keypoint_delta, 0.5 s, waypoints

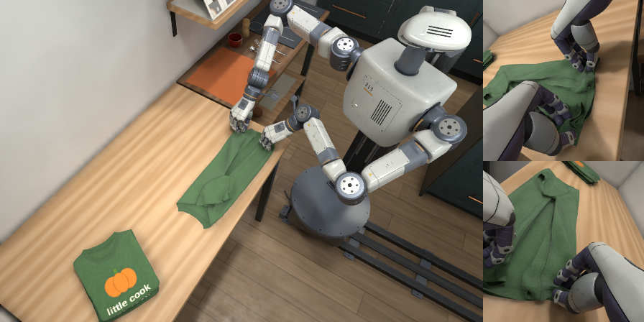R 81 1098 905, 6 99 -11, -66 -5 -75, 6, tips 15 33 125, 21 52 126, 4 57 125, -12 57 122, -28 58 110. L 189 1099 846, -7 99 9, 98 5 20, 15, tips 16 -30 125, 21 -60 126, 4 -59 125, -13 -55 122, -28 -57 109. Base. Camera 1917, 6 83 56, 100 -7 0

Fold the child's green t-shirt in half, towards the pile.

R497503499496499496505499505t500502500i500494499m500490500r500491500l500491500 L496504499486499497515500503t500488499i500511499m500509500r500508500l500508500 B500500500
